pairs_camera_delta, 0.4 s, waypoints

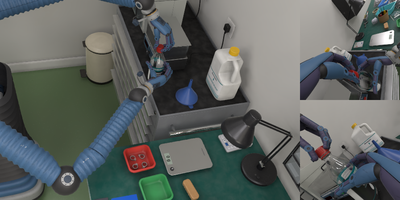R 33 -178 1697, -5 -75 66, 99 4 12, 72, tips 15 -5 145, 24 82 143, 6 83 143, -11 84 138. L 39 -249 1606, -11 66 75, -93 -34 16, 27, tips 15 -26 146, 23 -64 142, 6 -71 142, -11 -62 137. Camera 2100, 12 -66 -74

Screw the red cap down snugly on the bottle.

R: position x=+1 y=+0 z=-1 rotation rx=+0.0 ry=+0.0 rz=-0.1 grip=-16 thumb thumb_x=+0 thumb_y=+27 thumb_z=+3 index index_x=-2 index_y=-20 index_z=-4 middle middle_x=+0 middle_y=-9 middle_z=-2 ring ring_x=+0 ring_y=-6 ring_z=-1 | L: position x=+0 y=-2 z=+4 rotation rx=-2.5 ry=+14.2 rz=+17.0 grip=-15 thumb thumb_x=+1 thumb_y=-30 thumb_z=-4 index index_x=-3 index_y=+20 index_z=-8 middle middle_x=+0 middle_y=+16 middle_z=-5 ring ring_x=+0 ring_y=+3 ring_z=-1
